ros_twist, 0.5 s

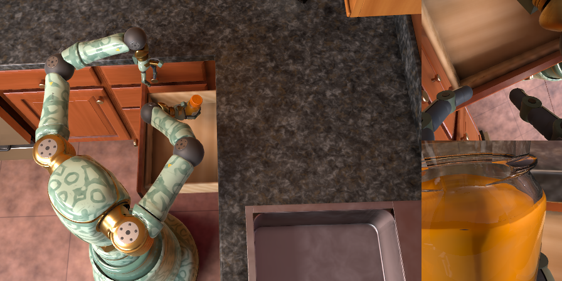R 482 37 894, 77 -46 -44, -52 -85 -2, 0, tips 0 -12 92, 0 -7 90. L 428 195 983, -11 -29 -95, -92 -34 21, 25, tips 0 18 97, 0 -18 97. Camera 70 -543 2330, 23 31 -92, 70 -71 -6

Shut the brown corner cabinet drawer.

right_twist: {linear: {x: -0.047, y: 0.020, z: -0.063}, angular: {x: 0.39, y: 0.58, z: -0.03}}
right_gripper: {position: 0.000}
right_thumb: {thumb_x: 0.000, thumb_y: 0.000, thumb_z: 0.000}
right_index: {index_x: 0.000, index_y: 0.000, index_z: 0.000}
left_twist: {linear: {x: -0.110, y: 0.125, z: -0.157}, angular: {x: -0.30, y: 0.21, z: 0.50}}
left_gripper: {position: 0.013}
left_thumb: {thumb_x: 0.000, thumb_y: -0.005, thumb_z: 0.001}
left_index: {index_x: 0.000, index_y: 0.005, index_z: -0.001}
